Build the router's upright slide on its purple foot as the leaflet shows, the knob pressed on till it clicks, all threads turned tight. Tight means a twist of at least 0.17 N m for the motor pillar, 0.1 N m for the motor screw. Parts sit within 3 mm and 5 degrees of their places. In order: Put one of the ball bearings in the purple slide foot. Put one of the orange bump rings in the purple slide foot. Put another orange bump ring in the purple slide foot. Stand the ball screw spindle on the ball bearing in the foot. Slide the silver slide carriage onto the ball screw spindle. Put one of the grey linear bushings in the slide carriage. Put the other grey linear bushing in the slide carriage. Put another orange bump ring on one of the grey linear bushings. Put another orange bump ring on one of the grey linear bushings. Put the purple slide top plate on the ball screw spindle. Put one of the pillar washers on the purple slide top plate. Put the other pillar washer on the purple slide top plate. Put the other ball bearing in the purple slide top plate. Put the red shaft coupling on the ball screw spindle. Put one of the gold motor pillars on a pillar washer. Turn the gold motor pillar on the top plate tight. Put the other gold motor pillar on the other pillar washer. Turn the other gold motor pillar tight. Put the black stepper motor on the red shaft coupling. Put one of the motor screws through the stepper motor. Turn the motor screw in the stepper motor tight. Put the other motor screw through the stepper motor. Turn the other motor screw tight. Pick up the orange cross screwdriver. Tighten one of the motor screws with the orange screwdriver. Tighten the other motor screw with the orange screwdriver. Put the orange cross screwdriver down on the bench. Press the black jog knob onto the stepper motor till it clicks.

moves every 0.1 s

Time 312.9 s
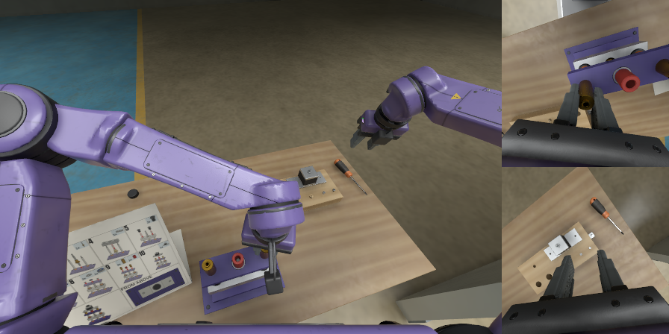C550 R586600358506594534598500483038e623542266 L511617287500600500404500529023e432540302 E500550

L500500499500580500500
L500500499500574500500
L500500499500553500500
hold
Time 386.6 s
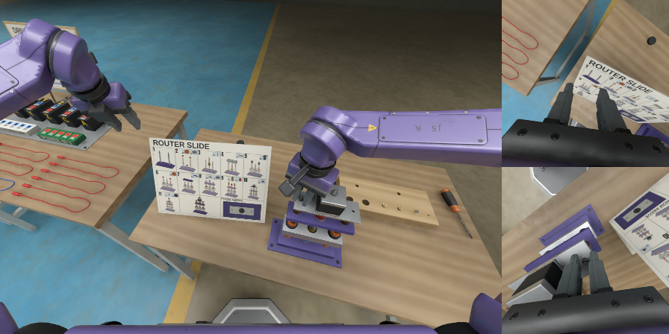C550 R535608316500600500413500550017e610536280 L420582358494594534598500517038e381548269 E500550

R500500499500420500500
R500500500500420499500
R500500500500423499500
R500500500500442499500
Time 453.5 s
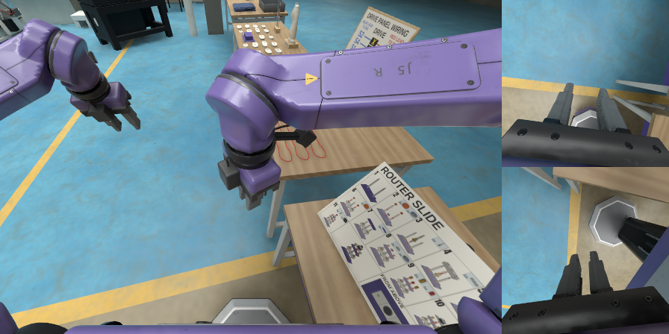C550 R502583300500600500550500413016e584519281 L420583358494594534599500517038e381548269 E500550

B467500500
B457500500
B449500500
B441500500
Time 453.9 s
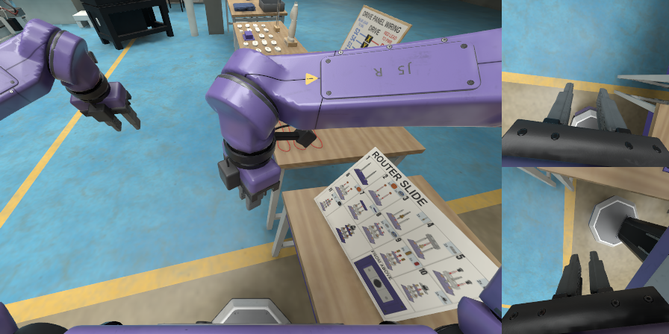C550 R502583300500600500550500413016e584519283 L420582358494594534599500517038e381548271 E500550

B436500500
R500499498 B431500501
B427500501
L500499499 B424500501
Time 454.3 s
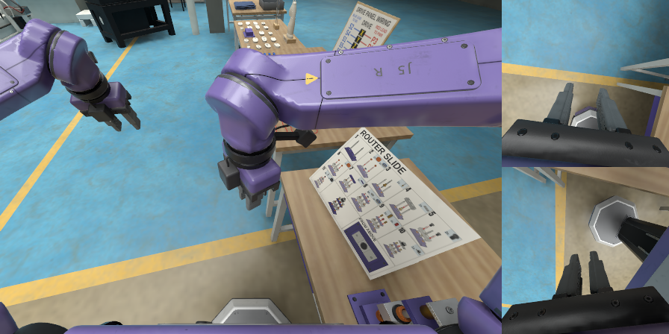C550 R502583300500600500550500413016e584519285 L420582358494594534599500517038e381548273 E500550

B424500500
B426500500
B428500500
B431500500
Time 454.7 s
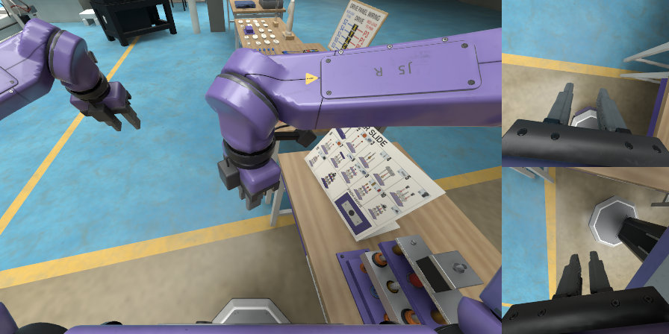C550 R502583300500600501550501413016e584519285 L420582358494594534599500517038e381548273 E500550

B436500500
B443500500
B451500501
B459500501
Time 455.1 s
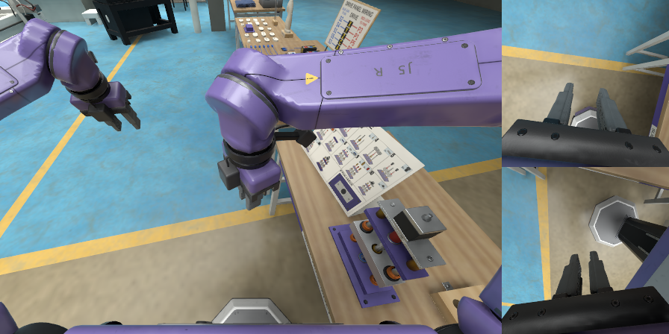C550 R502583300500600501550501413016e584519284 L420582358494594534599500517038e381548272 E500550

B468500500
B478500500
B488500500
B496500497
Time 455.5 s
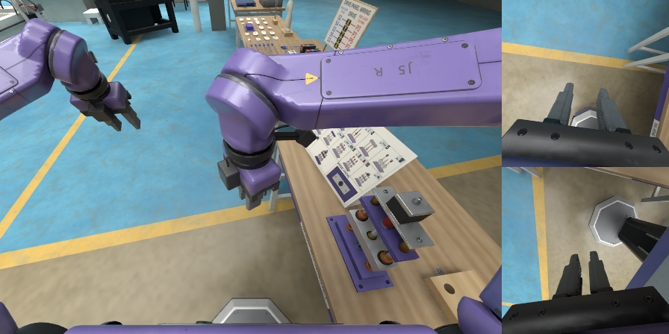C550 R502583300500600501550501413016e584519282 L420582358494594534599500517038e381548270 E500550

B500500490
B501500479
B501500468
R502500499500501500500 L502499499 B500500458
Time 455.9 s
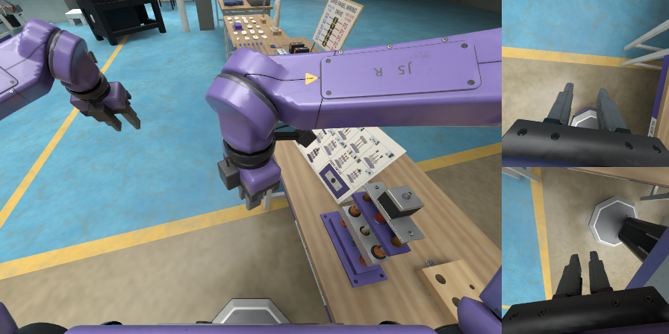C550 R502583300500600500550500413016e583519282 L420582358494594534599500517038e380548267 E500550

B500500449
L502500501 B500500440
L502500501 B500500432
B500500426
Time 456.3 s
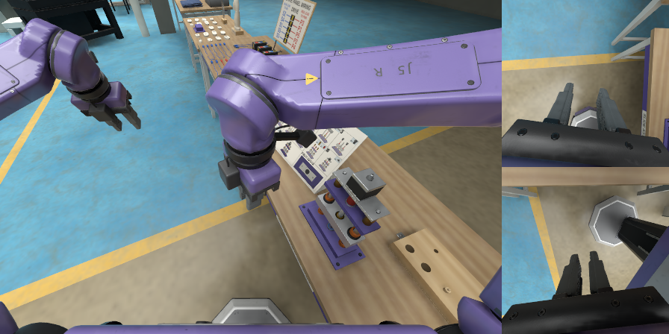C550 R503583300500600500549500413016e583519283 L420582358494594534599500517038e380548266 E500550

B500500421
R501499499 B500500417
R501499499 L501499500 B500500413
B500500412
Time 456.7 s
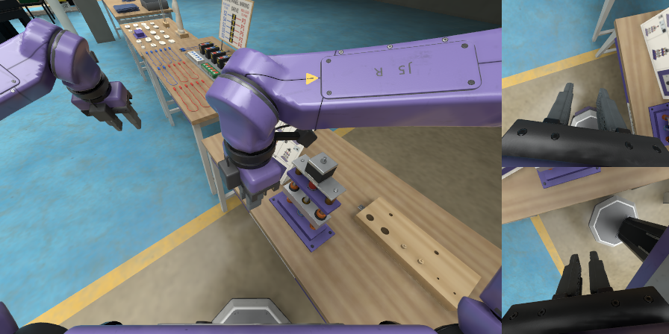C550 R503583300500600500549500413016e582519283 L420582358494594534599500517038e380548266 E500550

B500500412
L501500500 B500500413
B500500415
B500500419
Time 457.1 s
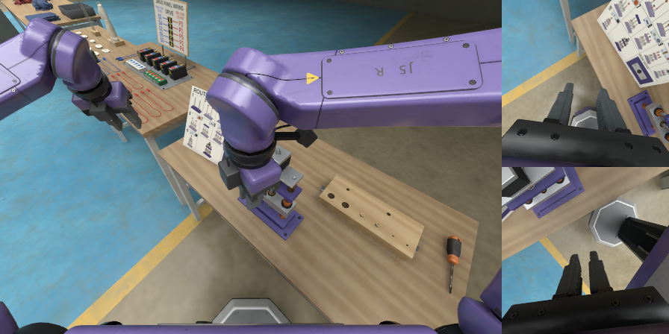C550 R503583300500600500549500413016e582519283 L420582358494594534599500517038e380548266 E500550

B500500425
L499500499 B500500431
B500500439
B500500447
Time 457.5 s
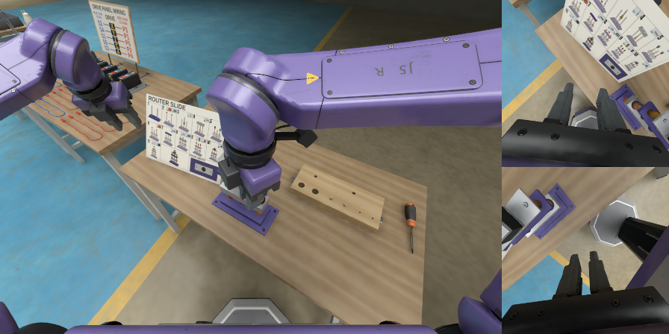C550 R503583300500600500549500413016e583519282 L420582358494594534599500517038e380548267 E500550

B500500457
L499500499 B500500467
R499500500 B500500477
L498500499 B500500488
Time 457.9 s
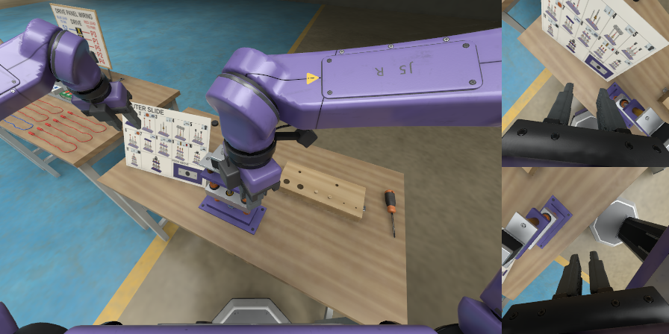C550 R503583300500600500549500413016e584519281 L420582358494594534599500517038e380548269 E500550

R498500500 L498500499 B505500496
L498499499 B519500500
B535500500
B547500500
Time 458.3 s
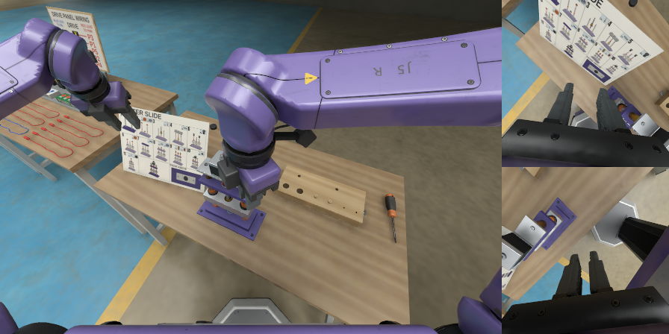C550 R502582301500600501549501413016e584519281 L420581358494594535599500517038e381548269 E500550

B548500500
B541500500
L500499497 B524500500
hold
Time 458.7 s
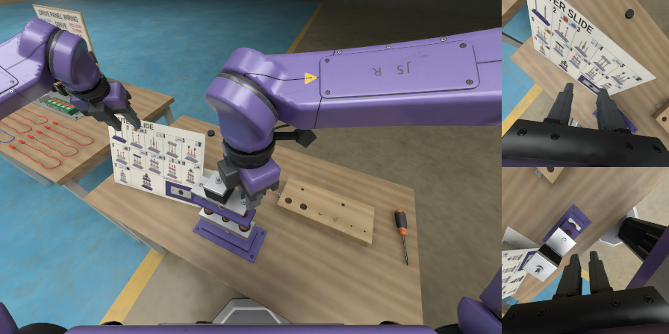C551 R502583300500600499549500413016e584519278 L420583357494594533599500517038e381548266 E500550

hold
hold
hold
hold
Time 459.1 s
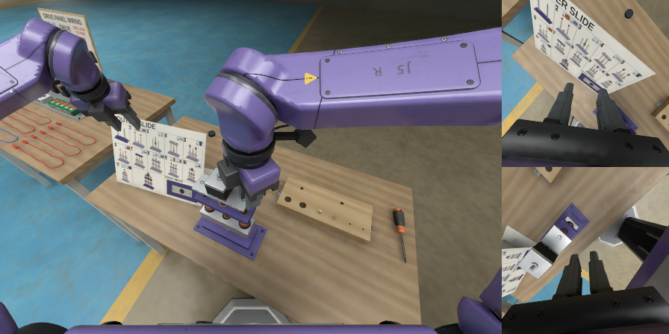C550 R502583300500600501549501413016e584519281 L420582358494594534599500517038e381548270 E500550

hold
hold
hold
hold
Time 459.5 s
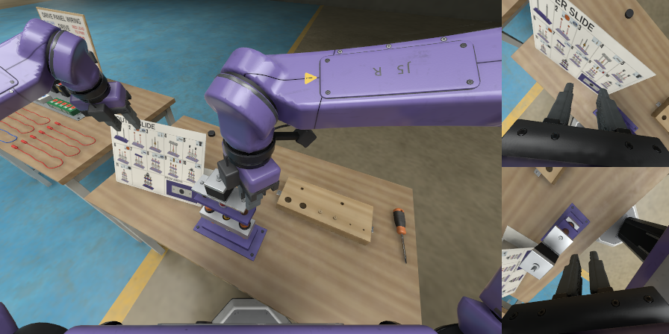C550 R502583300500600501549500413016e584519282 L420582358494594534599500517038e381548270 E500550

hold
hold
hold
hold
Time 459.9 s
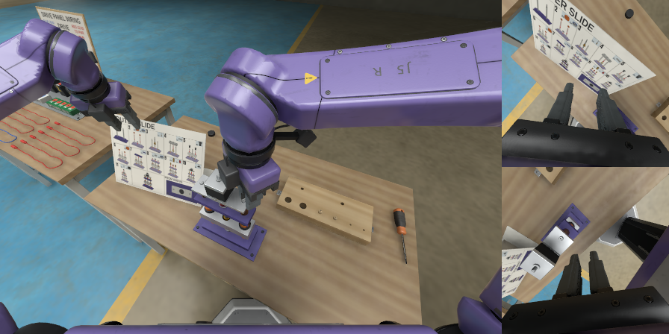C550 R502583300500600500549500413016e584519281 L420582358494594534599500517038e381548269 E500550

R501500499500500500537
R507504501500499501500
R515509504499498501500
R530516507498495502500
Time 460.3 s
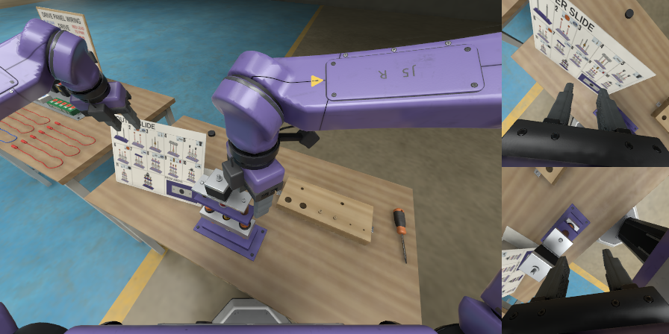C550 R505584301499600500550500414053e585519281 L420582358494594534599500517038e381548269 E500550

R543523509497493503500
R555529511496492504500
R561534512495491505500
R565536513495490505500
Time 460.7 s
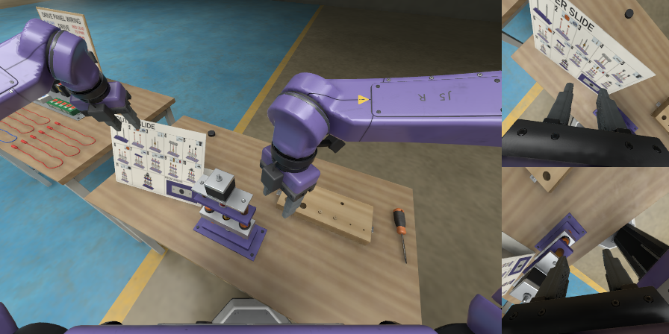C550 R520592304495600496557499418053e599526280 L420582358494594534599500517038e381548269 E500550

R566537513495490505500
R566537513496490505500
R566537513496490505500
R566537513496490505500
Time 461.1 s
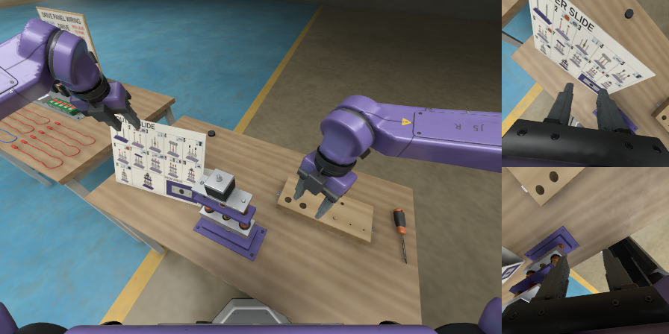C550 R540603308489599490565500424053e616538274 L420582358494594534599500517038e381548269 E500550

R567537513495490505500
R567537513495490504500
R567536514495490504500
R567536514495489504500
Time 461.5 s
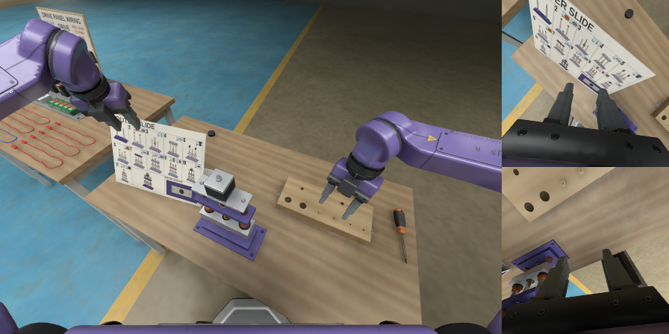C550 R559614312485598484573500432053e627550265 L420582358494594534599500517038e381548269 E500550

R568536514495490504500
R568537514495489504500
R569537514495490503500
R569537514494490503500
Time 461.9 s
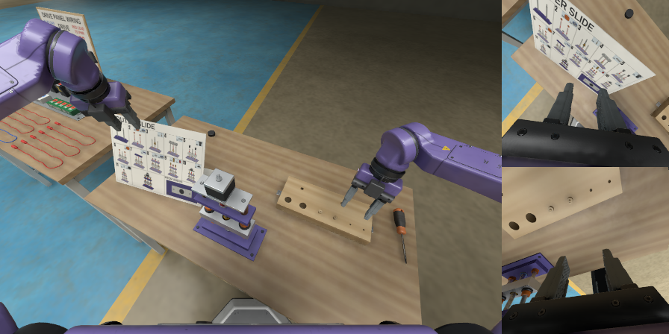C550 R579625316482596477580501440053e632558259 L420582358494594534599500517038e381548269 E500550

R569536514494490502500
R569536513494490502500
R569536514494490502500
R569536514494490502500
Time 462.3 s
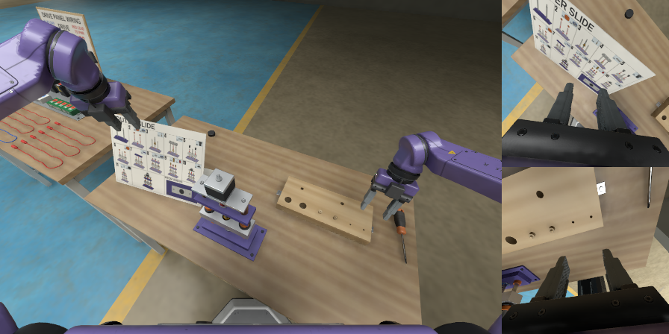C550 R599636320482593469586500448053e632561260 L420582358494594534599500517038e381548269 E500550

R570536514494490502500
R570535514494489502500
R569535514494489503500
R569535515495489503500
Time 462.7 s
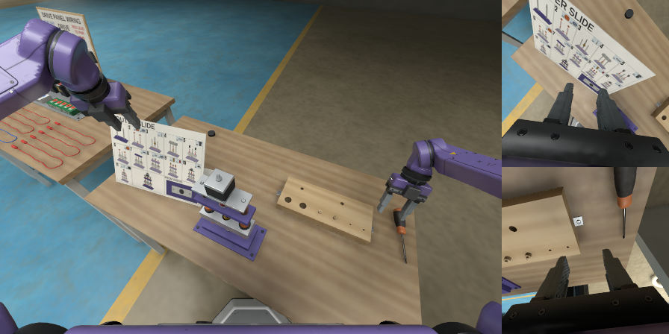C550 R620647324482590460591499458053e629561268 L420582358494594534599500517038e381548269 E500550

R568535515495490502500
R563535515495491502500
R555533513496492501500
R541529511498493501500
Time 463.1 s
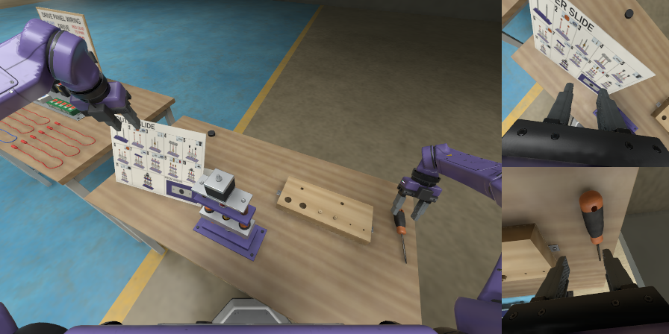C550 R639658327483587453594500466053e621569282 L420582358494594534599500517038e380548269 E500550

R528524508499495501500
R515516506
hold
hold
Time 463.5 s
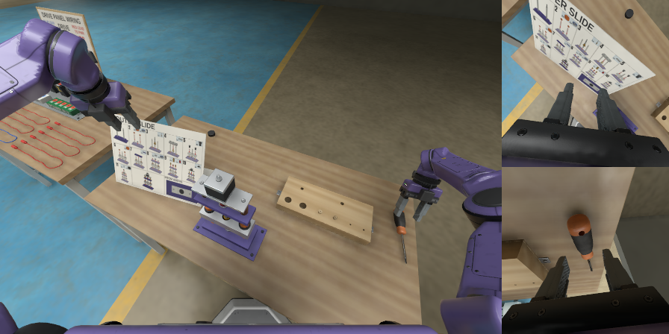C550 R644663329484586452595501469053e616579289 L420582358494594534599500517038e381548269 E500550

hold
hold
hold
R501504502
R502509503500500499500
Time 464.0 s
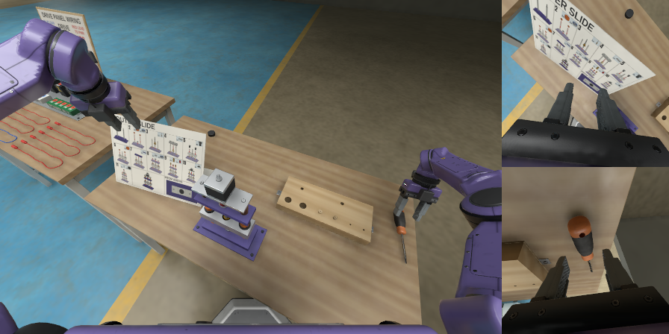C550 R644663329484587453595500469053e615579289 L420582358494594534599500517038e381548269 E500550

R502515503
R502519503
R501520502
R501519501500501500500
